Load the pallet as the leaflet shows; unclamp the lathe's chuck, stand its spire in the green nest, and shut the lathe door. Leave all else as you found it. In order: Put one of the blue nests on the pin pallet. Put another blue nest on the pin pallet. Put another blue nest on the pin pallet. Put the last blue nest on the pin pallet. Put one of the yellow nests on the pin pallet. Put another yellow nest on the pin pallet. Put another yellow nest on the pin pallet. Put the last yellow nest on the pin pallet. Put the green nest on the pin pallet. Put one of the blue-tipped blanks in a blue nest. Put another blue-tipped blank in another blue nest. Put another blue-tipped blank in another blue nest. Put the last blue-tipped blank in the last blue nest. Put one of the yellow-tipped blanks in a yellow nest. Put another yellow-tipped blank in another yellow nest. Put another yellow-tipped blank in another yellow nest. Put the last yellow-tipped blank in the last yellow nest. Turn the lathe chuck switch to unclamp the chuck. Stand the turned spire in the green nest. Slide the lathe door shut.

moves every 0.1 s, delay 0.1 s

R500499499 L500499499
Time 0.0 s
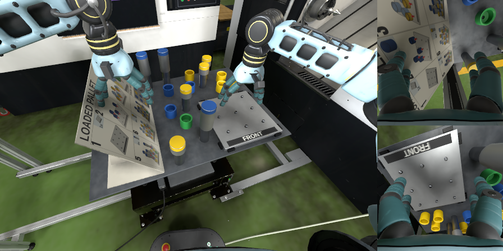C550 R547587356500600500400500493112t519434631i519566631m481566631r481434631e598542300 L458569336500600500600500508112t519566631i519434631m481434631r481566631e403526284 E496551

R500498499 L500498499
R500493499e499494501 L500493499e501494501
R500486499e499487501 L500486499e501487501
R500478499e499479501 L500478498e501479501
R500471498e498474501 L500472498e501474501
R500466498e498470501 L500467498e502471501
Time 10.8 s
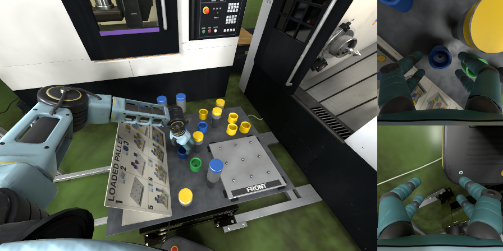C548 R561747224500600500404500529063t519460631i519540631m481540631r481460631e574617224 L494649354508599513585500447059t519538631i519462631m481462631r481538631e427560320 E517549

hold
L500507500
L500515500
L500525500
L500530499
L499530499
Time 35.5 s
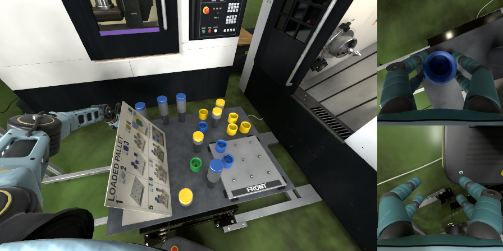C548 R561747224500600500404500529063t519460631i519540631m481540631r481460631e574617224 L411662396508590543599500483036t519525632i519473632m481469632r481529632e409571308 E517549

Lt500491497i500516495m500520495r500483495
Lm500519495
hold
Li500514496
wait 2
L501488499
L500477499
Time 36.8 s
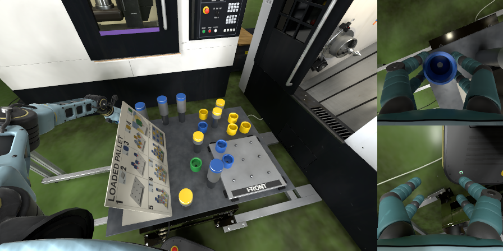C548 R561747224500600500404500529063t519460631i519540631m481540631r481460631e574617224 L411647397507590543599500483034t519525631i519474631m481471631r481528631e402562305 E517549

L501427498t500487496
L501427499500500500500
L501429499
L500435499
L500446499
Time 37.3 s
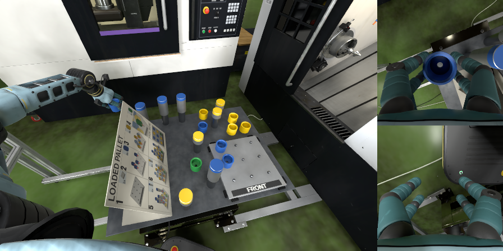C548 R561747224500600500404500529063t519460631i519540631m481540631r481460631e574617224 L411619397507590543599500483034t519524630i519474631m481471631r481528631e395551299 E517549

L501464499
L501480499
hold
hold
hold
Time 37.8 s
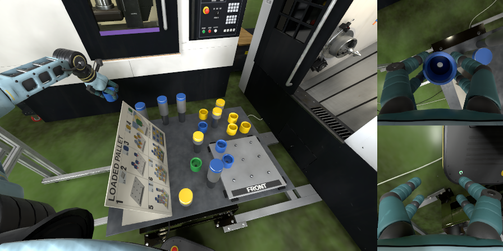C548 R561747224500600500404500529063t519460631i519540631m481540631r481460631e574617224 L411605397507590543599500483034t519524630i519474631m481471631r481528631e393548297 E517549

hold
B501498497
B505492486
B511483471
B517473456
B521465444
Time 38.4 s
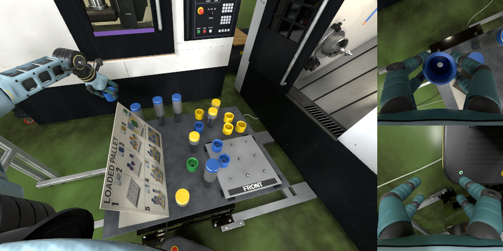C548 R563747225501600500404501529063t519460631i519540631m481540631r481460631e576617225 L412605397508590543599500483034t519524630i519474631m481471631r481528631e396548298 E517549

B524459434
B525456427
B526454424
B526454425
B525456429
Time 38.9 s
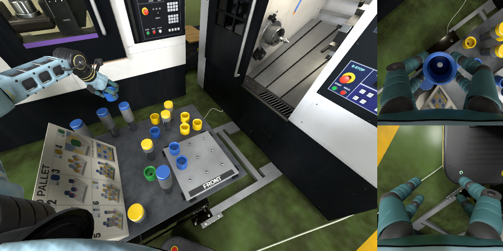C548 R561747224500600500404500529063t519460631i519540631m481540631r481460631e577617222 L411605396507590543599500483034t519524630i519474631m481471631r481528631e398548300 E517549

B523461436
B519467446
B515475459
B510485474
B504494489
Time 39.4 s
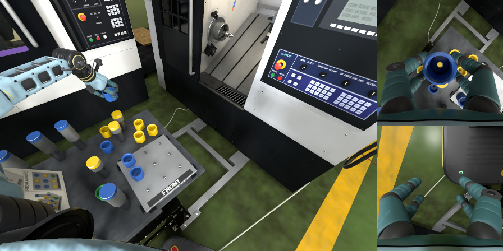C548 R560747224500600500404500529063t519460631i519540631m481540631r481460631e574617222 L410605396507590543599501483034t519524630i519474631m481471631r481528631e394548298 E517549

hold
hold
Lt499488497m500525491
hold
hold
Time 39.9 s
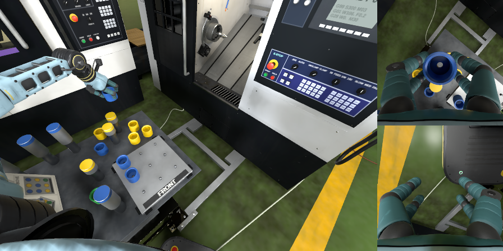C548 R561747225500600500404500529063t519460631i519540631m481540631r481460631e575617224 L411605397507590543599500483034t519524630i519474631m481471631r481528631e394548298 E517549

hold
hold
L501500497
L508506493
L517513488
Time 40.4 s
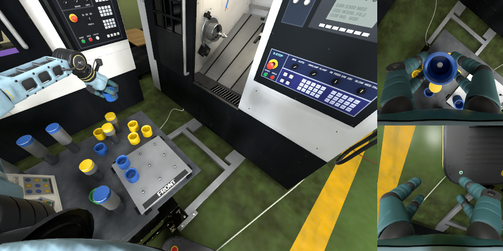C548 R561747224500600500404500529063t519460631i519540631m481540631r481460631e574617224 L411605396507590543599500483034t519525630i519475631m481471631r481528631e393548297 E517549

L529523481
L538531474499501500500
L544537470
L547540468
L548541467
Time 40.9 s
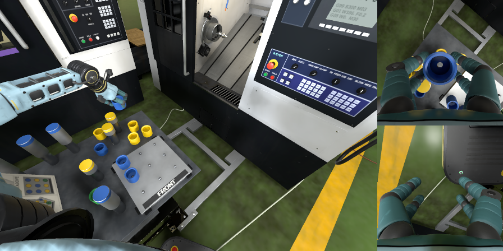C548 R561747224500600500404500529063t519460631i519540631m481540631r481460631e574617224 L421614390507590543598501483034t519525630i519475631m481471631r481528631e392550295 E517549

L549542467499501500500
L548541467
L548542468
L546543468499500500500e514509516
L544543470e517511518
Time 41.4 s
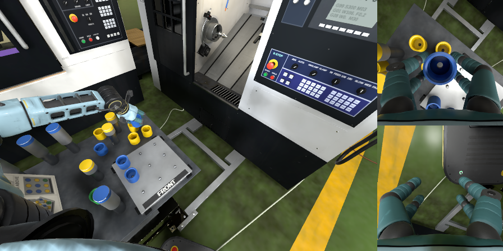C548 R561747225500600500404500529063t519460631i519540631m481540631r481460631e574617224 L440632377506591542598501482034t519525630i519475631m481471631r481528631e393554298 E517549

L539541473499500500500e518511518
L532538477499501499500
L523531483
L513525489
L506515494500500500500
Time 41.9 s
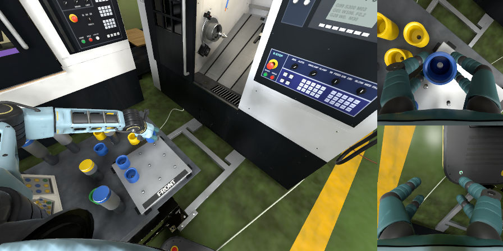C548 R561747224500600500404500529063t519460631i519540631m481540631r481460631e573617224 L455648367507591541598501482034t519525630i519475631m481471631r481528631e400559304 E517549

hold
L501502498
hold
hold
hold
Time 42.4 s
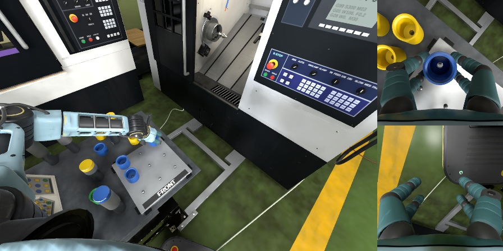C548 R561747225500600500404500529063t519460631i519540631m481540631r481460631e574617224 L457652366507591541598501482034t519525630i519475631m481471631r481528631e402560305 E517549

L501502500499500500500
L502506501498500500500
L502510501
L501512500
L500512499
L500512499
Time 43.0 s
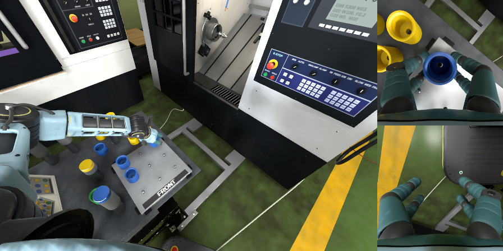C548 R561747224500600500404500529063t519460631i519540631m481540631r481460631e574617224 L457655367507592539598500482034t519525630i519475631m481471631r481528631e403562307 E517549

hold
hold
L501501499
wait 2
L501499499t500491498i500515496m500519495r500482495
L501498499t500497500i500505499m500506499r500494499
